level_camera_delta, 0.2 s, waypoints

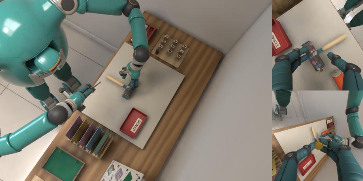R -128 1151 383, 38 68 63, 51 -72 47, 10, tips 0 -13 144, 12 15 146, -12 13 146. L 49 1307 491, -24 95 -22, -43 10 90, 53, tips 0 36 146, 12 -34 147, -12 -35 147. Base. Camera 1412, 7 94 32, 100 -7 0

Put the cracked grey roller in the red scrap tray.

R500500500500500500490t500525487i500476488m500480491 L505497497499483507501t500500500i500500500m500500500
